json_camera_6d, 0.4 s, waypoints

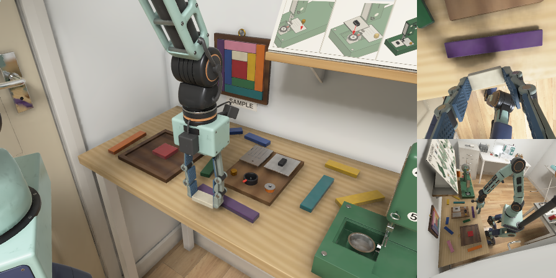R -8 115 653, 4 86 51, 84 25 -49, 55. Base. Camera 1248, -3 -86 -51
{"arm": {"position": [-0.008, 0.115, 0.653], "rotation": [0.547, -0.448, 0.708, 0.836, 0.252, -0.487], "gripper": 0.055}, "base": [0.000, 0.000, 0.000]}

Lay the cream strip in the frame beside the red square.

{"arm": {"position": [-0.055, 0.028, 0.762], "rotation": [0.573, -0.437, 0.693, 0.818, 0.269, -0.508], "gripper": 0.049}, "base": [0.000, 0.000, 0.000]}
